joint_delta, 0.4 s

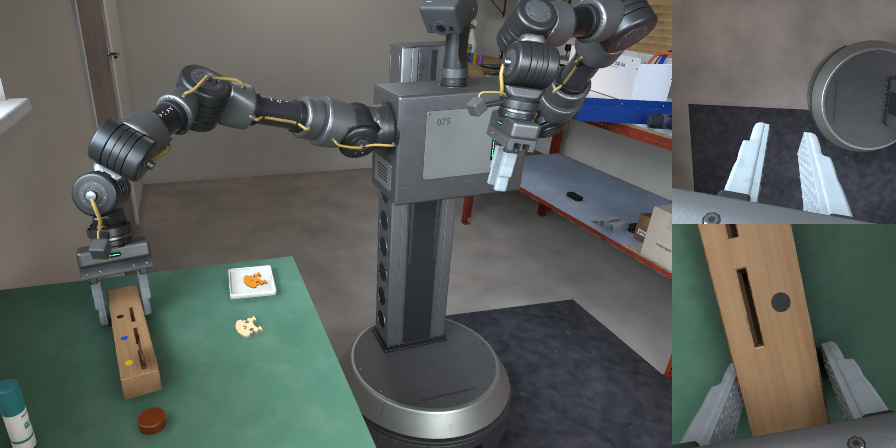R joints -26 112 -1 61 -59 36 -112, 405 -807 14, 23 5 -97, 19 -98 0, 58. L joints 133 -7 -98 85 -68 44 -91, 431 -132 205, -2 -12 -99, -98 22 -1, 25. Torso joints 560. Camera 1206 -671 518, -87 26 -41, 27 96 2

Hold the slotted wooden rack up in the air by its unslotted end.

R548559455473453570481520 L499501499500500501499500
